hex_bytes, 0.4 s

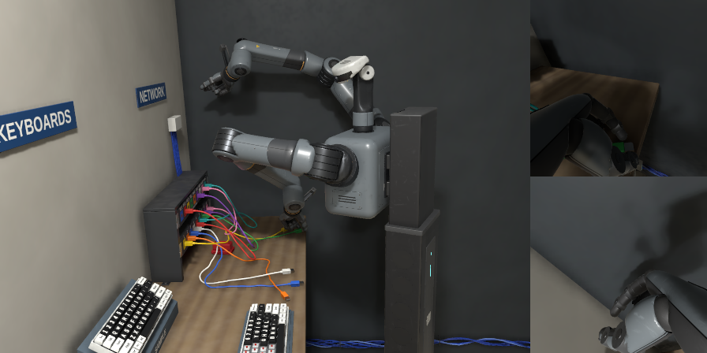R -236 115 1863, -90 42 16, 29 27 92, 9, tips 26 28 124, 25 64 125, 6 44 75, -13 40 67. L 100 657 1728, 40 88 26, 61 -5 -79, 10, tips 25 -27 124, 25 -64 124, 6 -43 75, -13 -40 67. Base. Camera 674, -1 25 97, 100 5 0

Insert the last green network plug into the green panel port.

800800800800800800E588008008008008008008008008008008008007887D27D57537ED93AE69800800800800800800800800800800800800800800800
